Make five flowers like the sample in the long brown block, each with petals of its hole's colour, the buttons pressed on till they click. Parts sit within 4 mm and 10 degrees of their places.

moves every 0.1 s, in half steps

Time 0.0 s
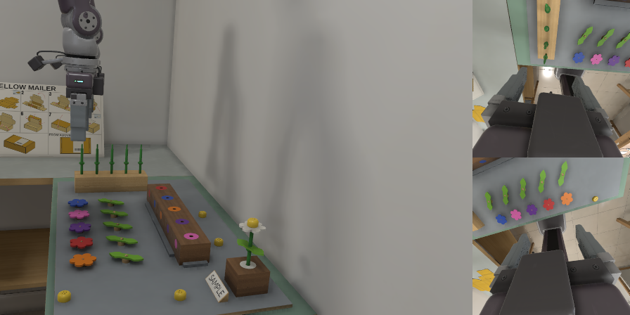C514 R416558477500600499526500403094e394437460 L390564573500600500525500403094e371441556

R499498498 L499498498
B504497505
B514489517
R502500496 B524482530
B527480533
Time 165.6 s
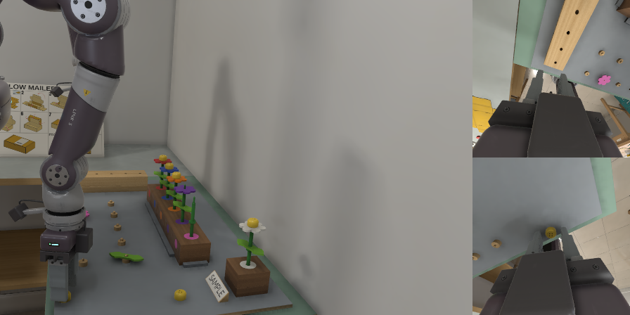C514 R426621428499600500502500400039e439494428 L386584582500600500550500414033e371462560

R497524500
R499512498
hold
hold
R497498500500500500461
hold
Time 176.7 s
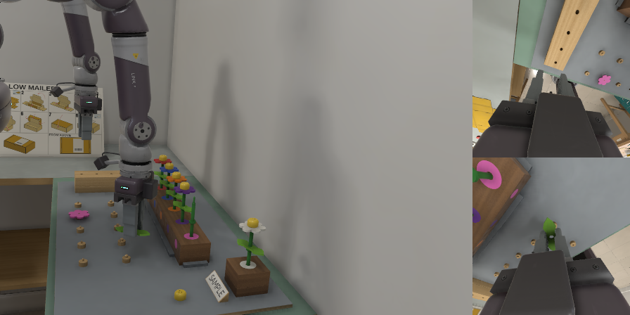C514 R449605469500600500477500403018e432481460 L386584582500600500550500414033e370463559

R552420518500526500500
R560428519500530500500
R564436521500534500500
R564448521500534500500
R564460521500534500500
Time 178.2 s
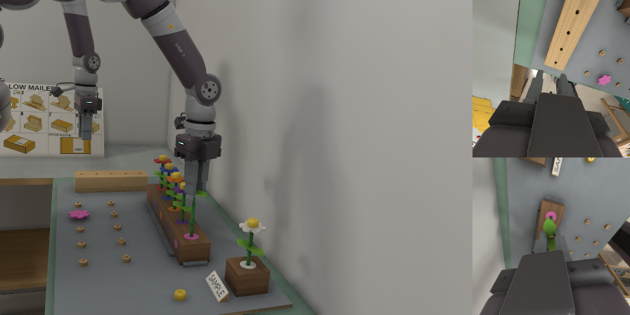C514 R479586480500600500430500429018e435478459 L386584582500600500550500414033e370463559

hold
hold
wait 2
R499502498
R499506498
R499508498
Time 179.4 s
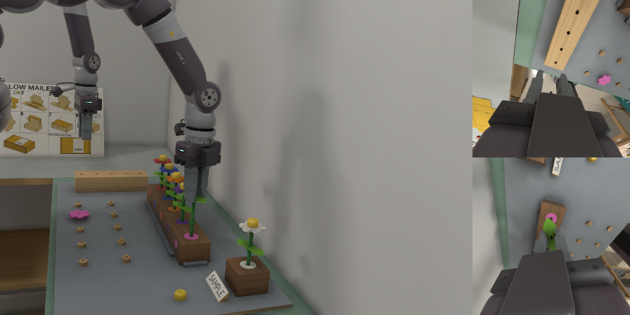C514 R479590480500600500430499429018e437481459 L386584582500600500550500414033e370463559

R499510498
R499510498
R498508497
R498508497
R498508497
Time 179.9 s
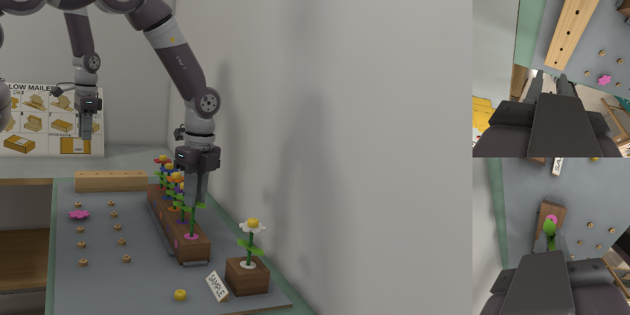C514 R479592480500600500430500429018e437483459 L386584582500600500550500414033e370463559

R499510498
R498514497
R499498498500500500500
R498498497
hold
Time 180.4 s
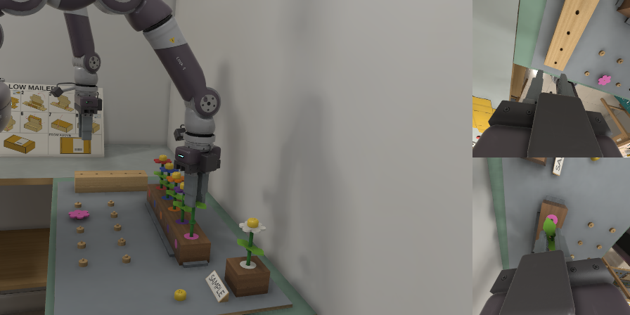C514 R479592480500600500430500429018e437484460 L386584582500600500550500414033e370463559

hold
hold
hold
R498496497
R498492497
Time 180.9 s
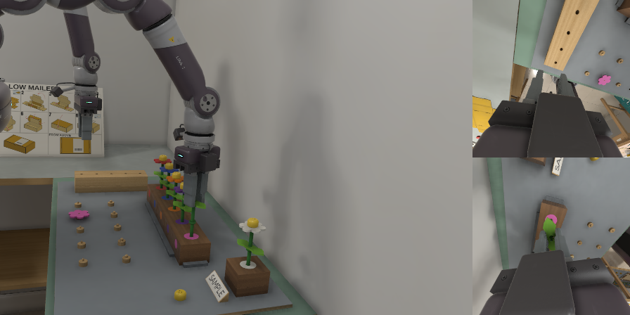C514 R479592480500600500430500429018e437483459 L386584582500600500550500414033e370463559

R499488498
R499488498
hold
hold
hold
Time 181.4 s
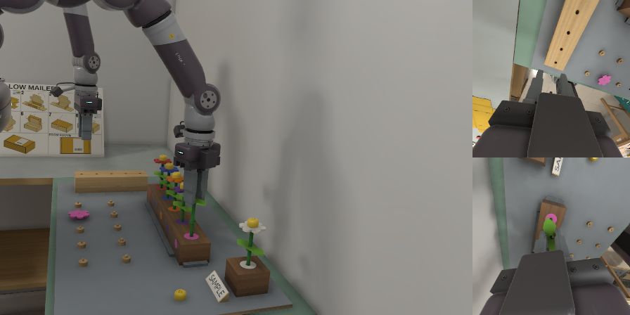C514 R479591480500600500430500429018e437482459 L386584582500600500550500414033e370463559

hold
hold
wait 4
R499502498
R499506498
R499508498
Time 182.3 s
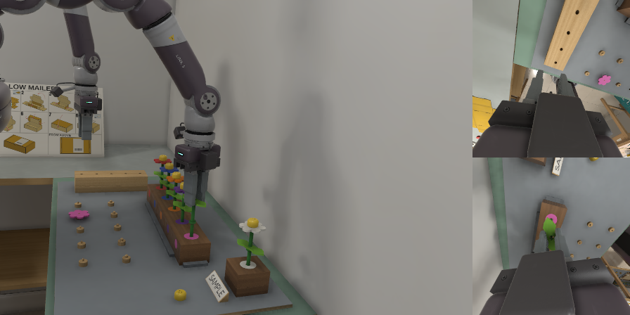C514 R479592480500600500430500429018e437483459 L386584582500600500550500414033e370463559

R499510498
R499510498
R499510498
R499508498
R499508498
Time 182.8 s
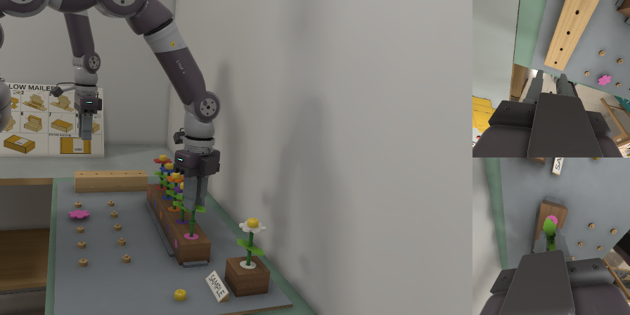C514 R479595480500600500430500429018e438485460 L386584582500600500550500414033e370463559

R499508498
R498510497
R498510497
R499510498
R499510498
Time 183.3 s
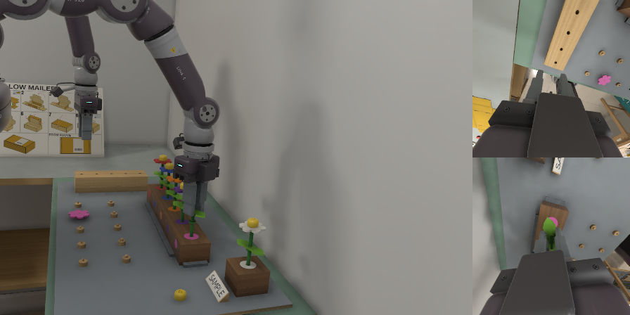C514 R479598480500600500430500429018e438487460 L386584582500600500550500414033e370463559

R499508498
R498508497
R498510497
R499510498
R499508498
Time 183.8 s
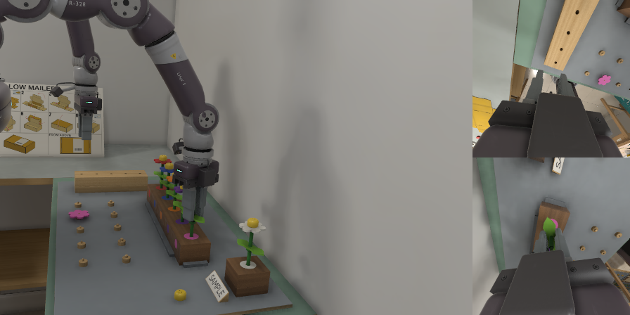C514 R479601480500600500430500429018e439490460 L386584582500600500550500414033e370463559

R499508498
R499510498
R499508498
hold
hold
hold
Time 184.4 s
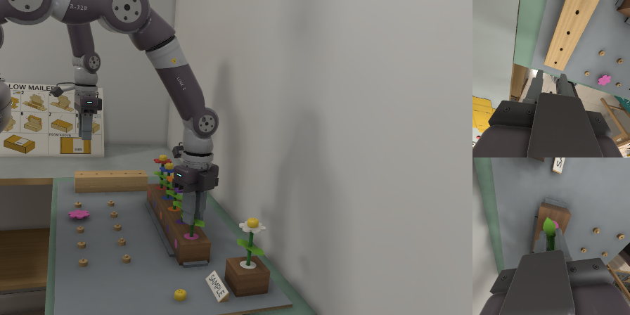C514 R479603480500600500430500429018e439492461 L386584582500600500550500414033e370463559

R498498497500500500515
hold
hold
R499498498
R499488498
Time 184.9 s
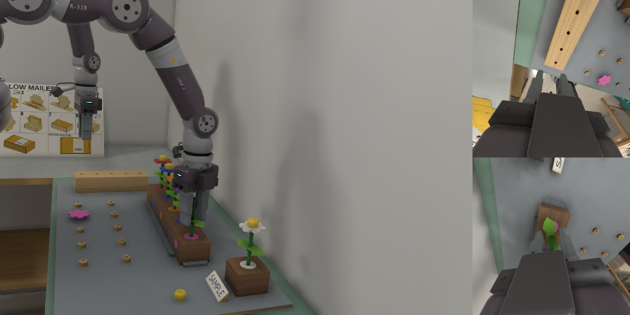C514 R479603480500600500430500429033e439492461 L386584582500600500550500414033e370463559

R499470498
R499444498
R499420498
R485420504500496500500
R462440516500490500500
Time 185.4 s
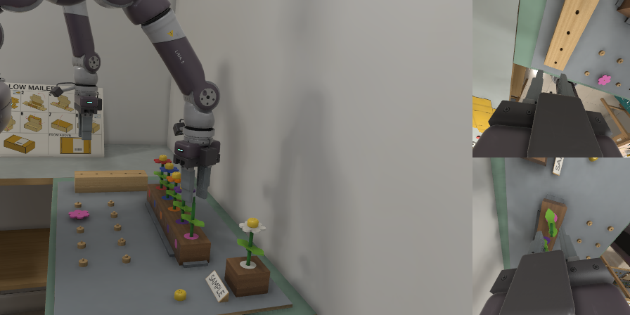C514 R478588481501600500431500428033e435479459 L386584582500600500550500414033e370463559

R436468529498484501500
R416498539498478501500
R408518545501474502500
R407526546501474502500
R406532545500474503500
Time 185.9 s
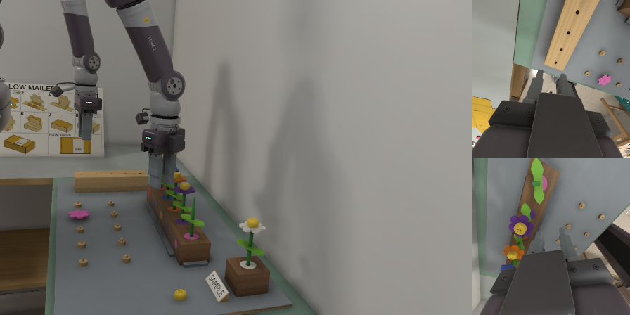C514 R456587492501600500447500415033e425473468 L386584582500600500550500414033e370463559

R406536545501474502500
R409538542501476502500
R409540542500476500500
R410540544500474500500
R410542544501474502500
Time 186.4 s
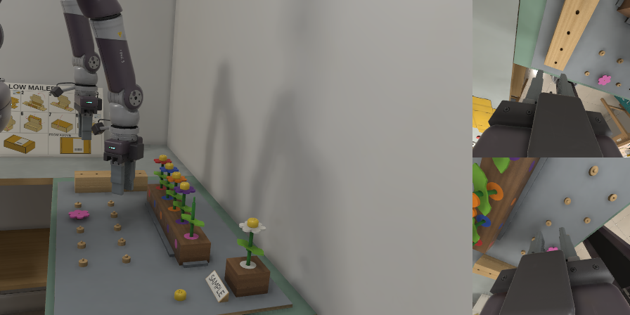C514 R431598505501600499469499405033e413478481 L386584582500600500550500414033e370463559

R412544543501476502500
R410544541501476502500
R415544540501476502500
R421542538501478502500
R438532530503484500500
